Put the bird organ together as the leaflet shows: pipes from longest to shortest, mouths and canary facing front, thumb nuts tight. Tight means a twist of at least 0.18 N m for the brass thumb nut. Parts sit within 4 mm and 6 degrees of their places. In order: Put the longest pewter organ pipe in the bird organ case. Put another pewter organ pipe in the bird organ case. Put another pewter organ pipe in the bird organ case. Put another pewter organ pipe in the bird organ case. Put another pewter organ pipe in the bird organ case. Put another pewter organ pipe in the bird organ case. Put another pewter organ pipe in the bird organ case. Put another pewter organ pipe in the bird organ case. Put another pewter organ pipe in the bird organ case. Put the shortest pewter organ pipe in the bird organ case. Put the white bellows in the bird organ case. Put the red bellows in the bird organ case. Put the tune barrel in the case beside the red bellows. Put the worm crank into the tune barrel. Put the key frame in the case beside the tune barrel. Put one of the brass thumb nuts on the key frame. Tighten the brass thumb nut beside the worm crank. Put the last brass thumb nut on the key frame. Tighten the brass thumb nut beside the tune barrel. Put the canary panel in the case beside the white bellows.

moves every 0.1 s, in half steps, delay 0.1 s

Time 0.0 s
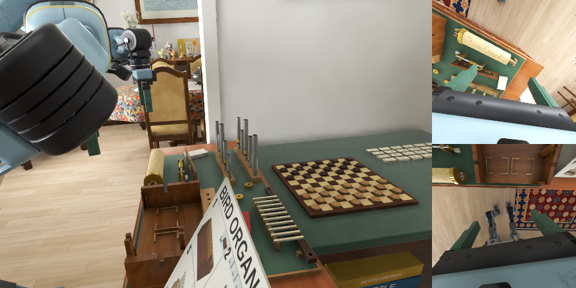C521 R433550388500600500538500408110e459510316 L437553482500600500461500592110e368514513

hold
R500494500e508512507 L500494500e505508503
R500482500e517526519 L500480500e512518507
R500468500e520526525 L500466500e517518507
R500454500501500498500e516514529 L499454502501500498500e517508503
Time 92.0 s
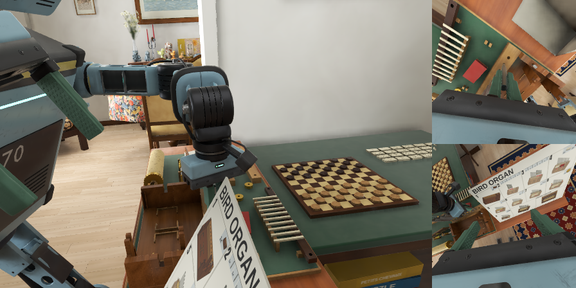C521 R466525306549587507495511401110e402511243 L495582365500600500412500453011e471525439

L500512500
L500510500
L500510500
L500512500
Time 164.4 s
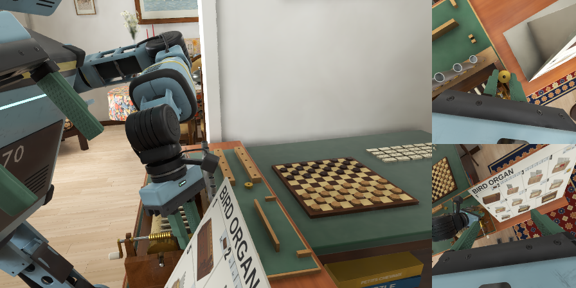C521 R466525306549587507495511401110e402512243 L484587351523596485444500417024e470509433

L500502500500590498500
L500502500500588498500
L500502500500574500510
L500502500500514500507
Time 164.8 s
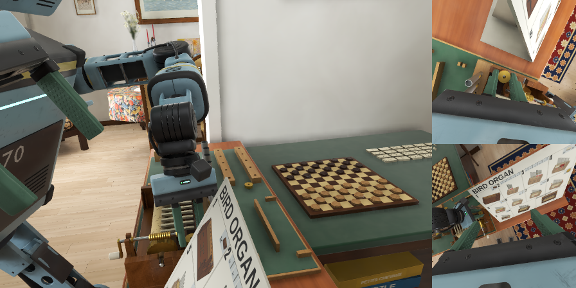C521 R466525306549587507495511401110e402511243 L484587351506596473403500477026e471514441

L500500500500450498500
L500498500500420498500e493462474
L500500500500412500500
L502500500500410500500
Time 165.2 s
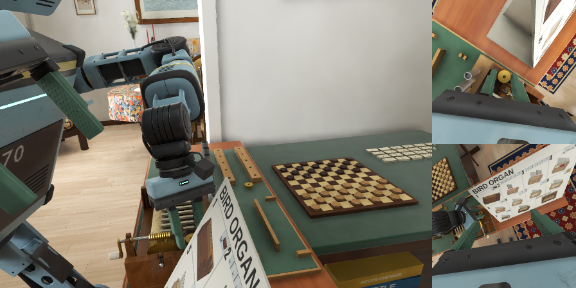C521 R465525306549587507495511401110e403511243 L484587351516596477417500445031e471512439

L500500500500406502500
L500500500500398500500
L500500500500392500500e485490441
L502500500500388500500
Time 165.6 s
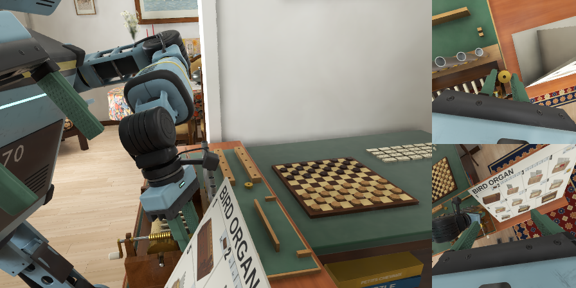C521 R466525306549587507495511401110e402511243 L484587352527596494475500403031e469508430

L500498500500436500490
L500500500500530500500
L500500500500592500500
L500500500500608500494e513498555
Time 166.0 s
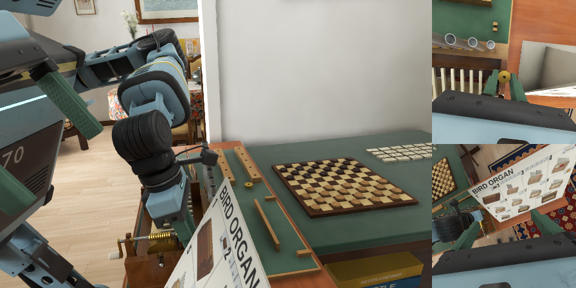C521 R465525306549587507495511401110e403512243 L484587351527596498491500400025e467508424

L500500500500606500500
L500500500500598500500
L498500500500592500500
L498500500500590500500
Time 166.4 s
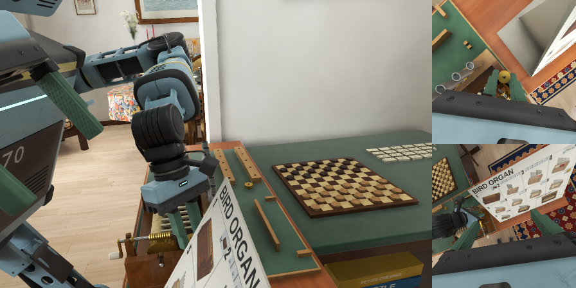C521 R466525306549587507495511401110e403512243 L484587351518596479425500434025e470509435

L498500500500588500500
L500500502500574498510
L500500502500514498507
L500500500500450500500
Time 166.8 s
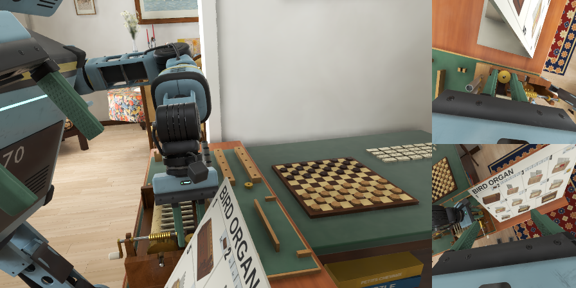C521 R466525306549587507495511401110e403512243 L484587351505596473401500484034e472515441

L500500498500418500500e493464478
L500500500500412500500
L500500500500410500500
L502500500500406500500
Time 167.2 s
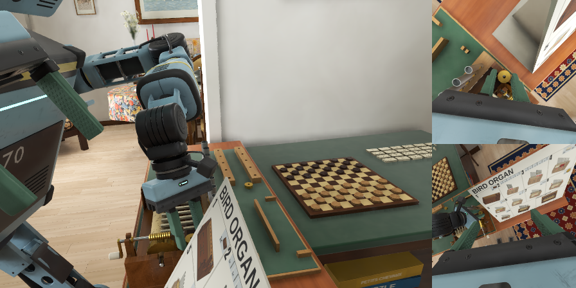C521 R465525306549587507495511401110e403512243 L484587351519596480427500432032e470510437

L502500500500398500500
L500500500500392500500e485490445
L500500502500388500500
L500498500500436500490
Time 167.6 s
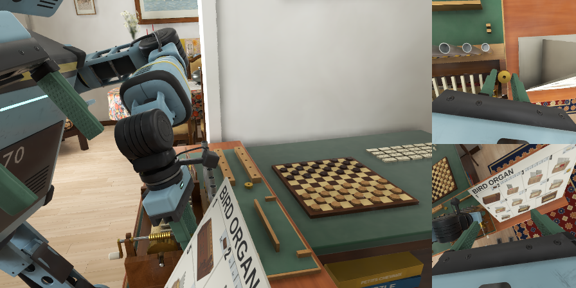C521 R466525306549587507495511401110e403512243 L484587352527596499496500400032e468507426

L500500500500528500500
L500500502500592500500
L500500500500610500494e513498553
L500500500500606500500
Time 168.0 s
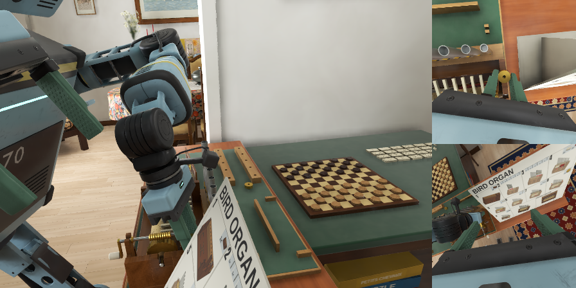C521 R465525306549587507495511401110e403512243 L484587351527596495482500402025e468508427

L500500500500598500500
L500500500500594500500
L500502500500590500500
L500502500500588498500
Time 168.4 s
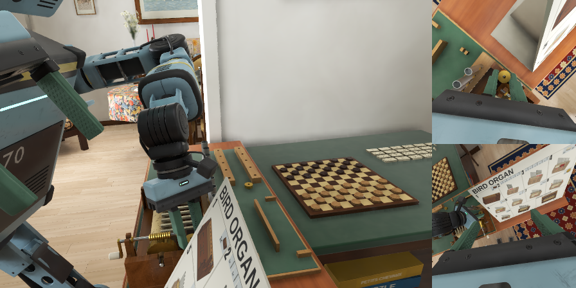C521 R466525306549587507495511401110e403512243 L484587351516596478419500441025e471510437

L500502500500574498510
L500502500500514500507
L500500500500450500500
L500498498500420500500e493464478
